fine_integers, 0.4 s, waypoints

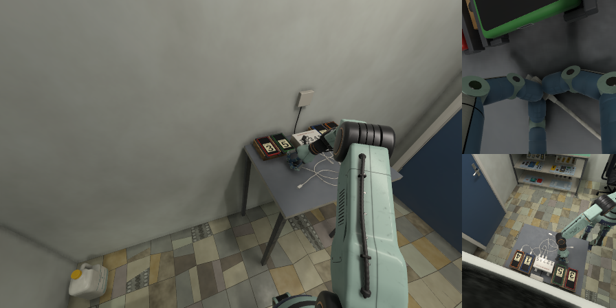R 565 -321 12, 38 35 -86, -64 -57 -52, 5, tips 0 -4 130, 13 5 132, -13 5 132. Base. Camera 50 184 713, 68 -23 -70, -32 -95 0
56530,-32095,1202,-23993,10748,-2888,543,0,-448,12993,1285,460,13214,-1301,517,13221,0,0,0

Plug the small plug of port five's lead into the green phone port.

56526,-32090,2784,-23995,10743,-2888,0,0,-290,12926,385,264,12714,-504,339,12730,2,-13,0
